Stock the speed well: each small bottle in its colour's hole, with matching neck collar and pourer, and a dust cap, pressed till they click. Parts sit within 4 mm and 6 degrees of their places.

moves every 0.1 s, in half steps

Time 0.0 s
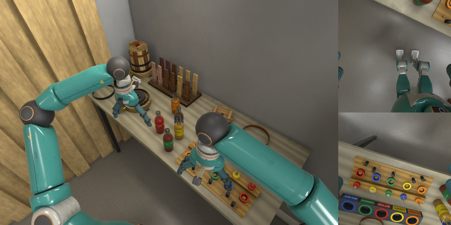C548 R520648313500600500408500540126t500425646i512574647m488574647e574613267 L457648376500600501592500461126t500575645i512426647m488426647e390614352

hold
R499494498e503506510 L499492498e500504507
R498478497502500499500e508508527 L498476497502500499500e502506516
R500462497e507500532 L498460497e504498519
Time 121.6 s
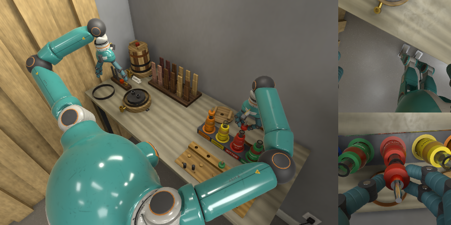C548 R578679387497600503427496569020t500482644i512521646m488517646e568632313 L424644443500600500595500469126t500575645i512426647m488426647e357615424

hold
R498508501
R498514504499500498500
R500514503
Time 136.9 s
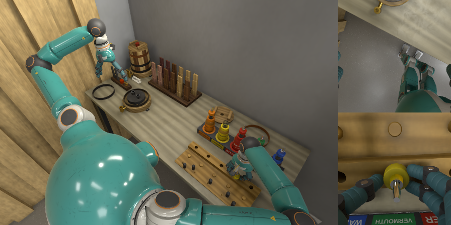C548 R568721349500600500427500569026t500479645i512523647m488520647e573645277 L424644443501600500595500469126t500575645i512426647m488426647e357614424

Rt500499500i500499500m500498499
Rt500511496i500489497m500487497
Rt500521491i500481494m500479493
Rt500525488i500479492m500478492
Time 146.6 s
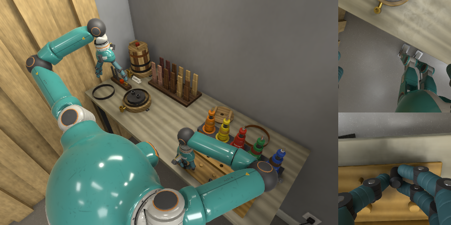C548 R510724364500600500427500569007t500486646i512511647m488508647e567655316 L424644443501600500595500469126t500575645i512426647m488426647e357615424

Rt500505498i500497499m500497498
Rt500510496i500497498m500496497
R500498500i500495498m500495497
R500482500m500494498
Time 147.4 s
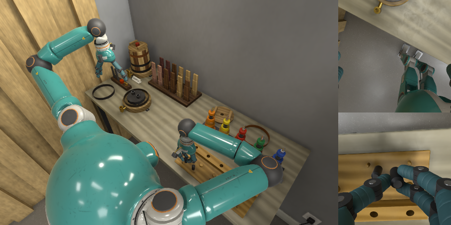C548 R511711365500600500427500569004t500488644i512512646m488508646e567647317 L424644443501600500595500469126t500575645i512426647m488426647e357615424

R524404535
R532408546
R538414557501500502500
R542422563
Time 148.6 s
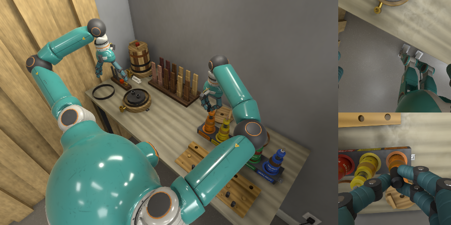C548 R541668410497600502427496569004t500488644i512512646m488508646e555625335 L424644443500600500595500469126t500575645i512426647m488426647e357615424

R545488566
R530502543502500499500
R517516522
R509514508
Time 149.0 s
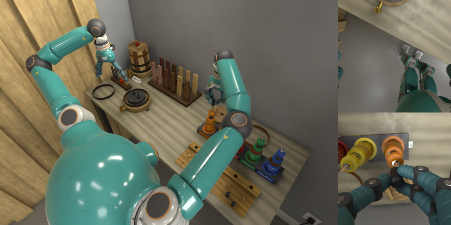C548 R546668418497600502427496569004t500488644i512512646m488508646e547625343 L424644443500600500595500469126t500575645i512426647m488426647e357614424

hold
hold
hold
R498504501503500500500
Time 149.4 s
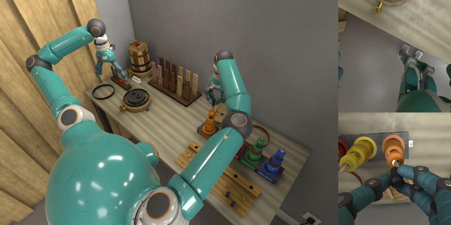C548 R546669418497600503427496569004t500488644i512512646m488508646e547625343 L424644443501600500595500469126t500575645i512426647m488426647e357614424

R500508503505500504500
R501508502505500504500
R500508500
R500510500
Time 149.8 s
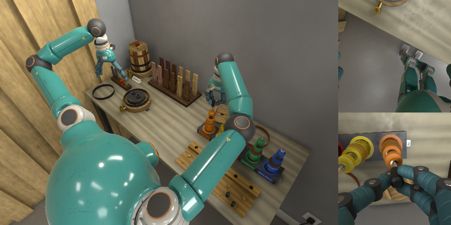C548 R546671418495600505427493568004t500488644i512512646m488508646e549626342 L424644443500600500595500469126t500575645i512426647m488426647e357614424

R500514500
R500520500
R500522500t500506498i500493497
R500522500
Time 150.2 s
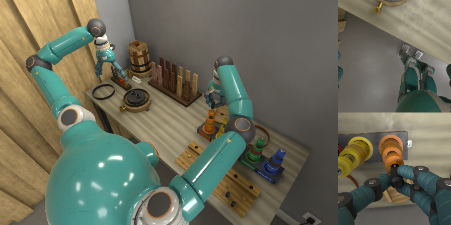C548 R546675418495600505427493568004t500488645i512511646m488508646e550629341 L424644443500600500595500469126t500575645i512426647m488426647e357614424

R500520500
R500516500
R500512500
hold
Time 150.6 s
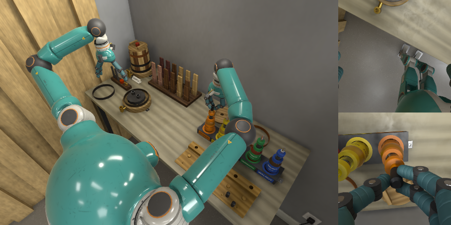C548 R546678418495600505427493568004t500488645i512511646m488508646e551631341 L424644443500600500595500469126t500575645i512426647m488426647e357614424

R500504500
hold
hold
Rt500505498i500496498m500496498
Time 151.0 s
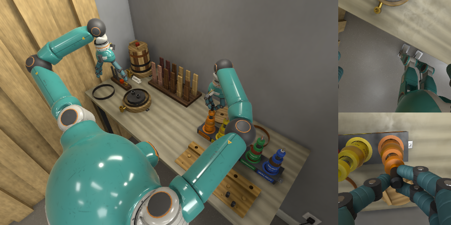C548 R546678418495600506427493568004t500488645i512511646m488508646e551631341 L424644443501600500595500469126t500575645i512426647m488426647e357614424

Rt500502499i500499499m500499499
Rt500499500i500501500m500501500
Rt500498500i500502500m500502500
Rt500496500i500503500m500503500
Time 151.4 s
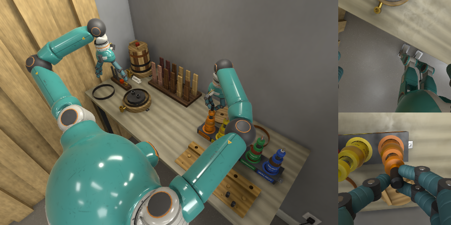C548 R546678418495600505427493568008t500486645i512513646m488510646e551631341 L424644443500600500595500469126t500575645i512426647m488426647e357614424

Rt500495500i500504500m500504500
Rt500488500i500513500m500517500
Rt500481500i500520500m500523500
R500498500t500483500m500521500
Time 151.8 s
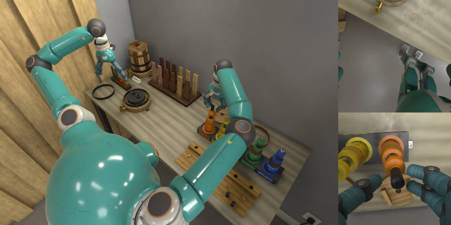C548 R546678418495600505427493568037t500472645i512527646m488526647e551631341 L424644443500600500595500469126t500575645i512426647m488426647e357614424

Ri500512500
Rt500495500
hold
R500504500
R500522500499500498500
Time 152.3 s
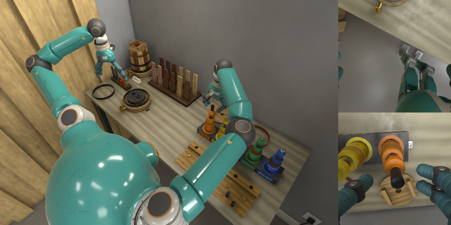C548 R546678418495600505427493568053t500465645i512535646m488535646e551631341 L424644443501600500595500469126t500575645i512426647m488426647e357614424

R500544503495502496500
R500564503492502493500
R500574503492500493500
R498568501495500496500e494526509
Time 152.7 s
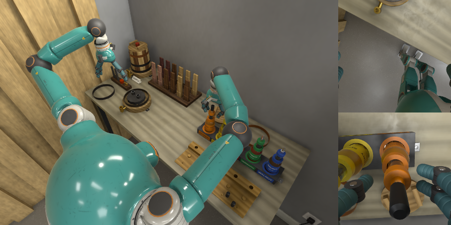C548 R546691419499600501428499569053t500464645i512535646m488535646e549637343 L424644443500600500595500469126t500575645i512426647m488426647e357614424

R500554500
R500536500
R500524500
R500518500
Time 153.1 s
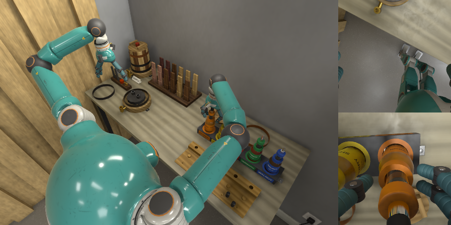C548 R546699419500600500428500569053t500464645i512535646m488535646e549640344 L424644443501600500595500469126t500575645i512426647m488426647e357614424

R500524500
R500530500
R502536499
R502536499
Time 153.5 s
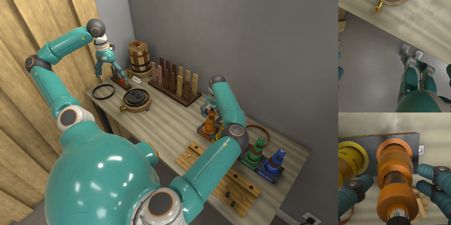C548 R546699419499600501428499569053t500464645i512535646m488535646e549641344 L423644443501600500595500469126t500575645i512426647m488426647e357614424

hold
hold
hold
hold
R502514496t500504500i500492500m500492500
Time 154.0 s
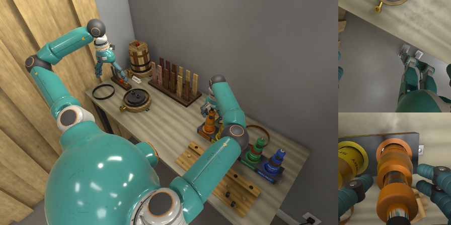C548 R546699419499600502428498569053t500464645i512535646m488535646e549641344 L423644443500600500595500469126t500575645i512426647m488426647e357614424

R502488496i500490500m500490500
R502446499t500505500i500496500m500495500
R500404500t500504500i500496500m500495500
R497382500t500504500i500497500
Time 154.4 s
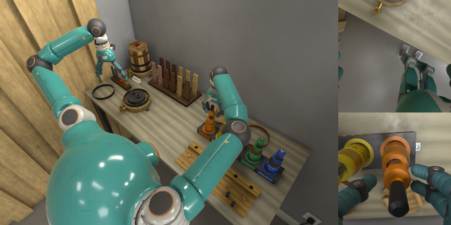C548 R546686419500600500428499569041t500470645i512528646m488527647e549636344 L424644443501600500595500469126t500575645i512426647m488426647e357615424

R495392494t500504500e487436500
R486420471t500502500i500499500
R474454442t500505499i500497500m500496499
R464498419t500501500i500500501m500499500
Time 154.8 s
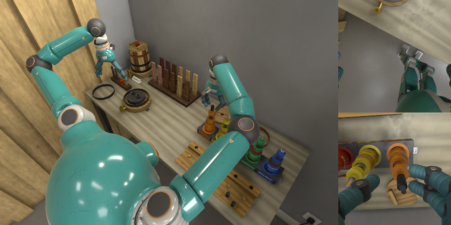C548 R542671410500600501428500569033t500474645i512525646m488524646e552626339 L424644443501600500595500469126t500575645i512426647m488426647e357615424

R459534408t500504500i500497500m500497500
R459556408t500500501i500501501m500501501
R460564413498500501500e542526436
R460570417i500501500m500502500
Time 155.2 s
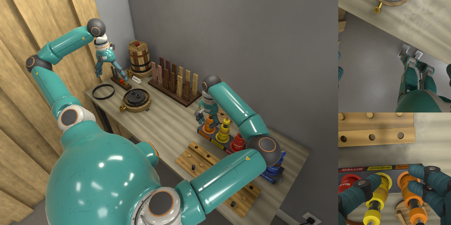C548 R534682391501600501428500569033t500475646i512525647m488524647e563630324 L424644443501600500595499469126t500575645i512426647m488426647e357615424

R462572419t500499500
R463576420498500501500
R465578424
R469584428
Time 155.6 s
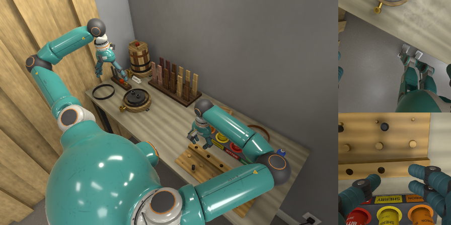C548 R527696376500600501428500569034t500474645i512525647m488525647e568638314 L424644443501600500595500469126t500575645i512426647m488426647e357614424

R471586434
R474580445
R480570457
R487554472e502524489
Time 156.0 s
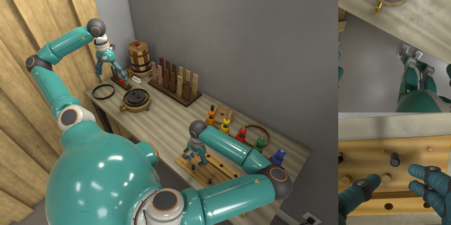C548 R521714363500600500428500569034t500474645i512525647m488525647e570647308 L424644443501600500595500469126t500575645i512426647m488426647e357614424

R494536485
R496518495
hold
hold
hold
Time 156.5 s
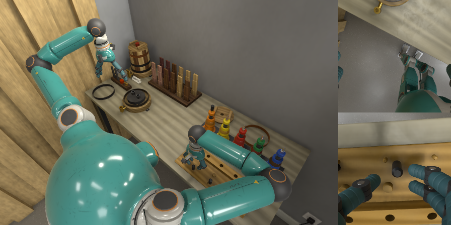C548 R520717362500600500428500569034t500474645i512525647m488525647e570649307 L424644443501600500595500469126t500575645i512426647m488426647e357614424

R502510499t500505500i500495500m500495500
R502522499
R500528500t500505500i500495500m500495500
R500526500t500505500i500495500m500495500
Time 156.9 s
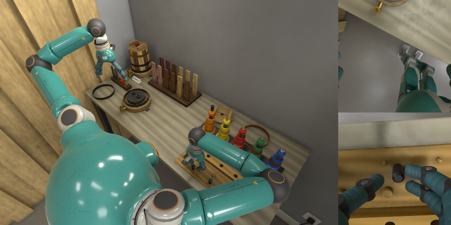C548 R520722362500600500428500569024t500479645i512520647m488521647e570652307 L424644443500600500595500469126t500575645i512426647m488426647e357614424

R500520500t500505500i500495500m500495500
R500514500t500505500i500495500m500495500
Rt500505500i500495500m500495500
R500502500t500505500i500495500m500495500
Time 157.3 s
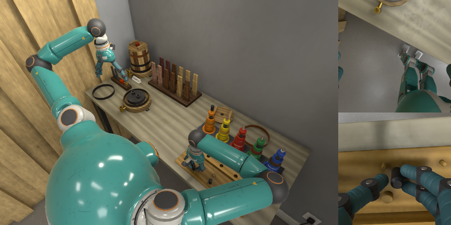C548 R520724362500600500428500569013t500485645i512515647m488515647e570654307 L424644443501600500595500469126t500575645i512426647m488426647e357614424

Rt500505500i500495500m500495500
Rt500505500i500495500m500495500
Rt500499500i500500499m500495500
Rt500499500m500495500
